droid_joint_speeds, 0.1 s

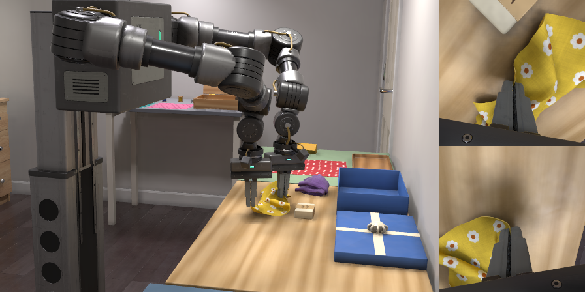R joints 80 -16 -114 83 -68 -9 81, 399 86 35, 2 0 -100, -95 -32 -2, 2. L joints 86 25 -122 102 -57 -9 -71, 468 200 36, -1 -1 -100, -83 -55 2, 2. Torso joints 782. Base. Camera 757 -1477 523, -27 94 -20, 96 28 1

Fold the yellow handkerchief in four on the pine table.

[0.29, 0.21, 0.28, 0.50, -0.25, 0.11, 0.25, 0.99, 0.31, 0.08, 0.14, 0.29, -0.24, 0.20, 0.20, 0.97, 0.000, 0.000, 0.000, 0.00]
